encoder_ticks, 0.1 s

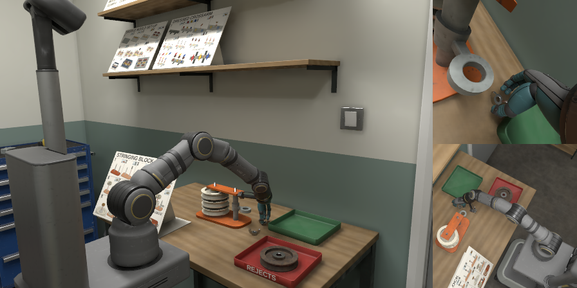R joints 2 56 -8 74 55 26 -69, 648 -18 24, 0 0 -100, 94 33 0, 36, tips 13 14 105, 18 63 106, 3 64 106. Torso joints 559. Base. Camera -411 -765 574, 71 68 -18, 68 -73 -2
2075,2682,1955,2885,2669,2346,1263,36,13,14,105,18,63,106,3,64,106,559,0,0,2048

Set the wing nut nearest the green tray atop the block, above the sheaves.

2083,2700,1969,2879,2676,2332,1246,32,13,19,104,18,59,105,3,61,105,559,0,0,2048
